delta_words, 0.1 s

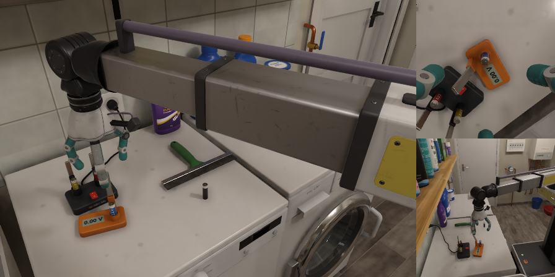R -231 433 543, 1 100 0, -65 0 -76, 89, tips 0 -53 147, 46 26 147, -46 26 147. Camera 613, 0 55 83, 100 0 0

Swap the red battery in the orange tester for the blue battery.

R up 19 open 1t500500500i500500500m500500500
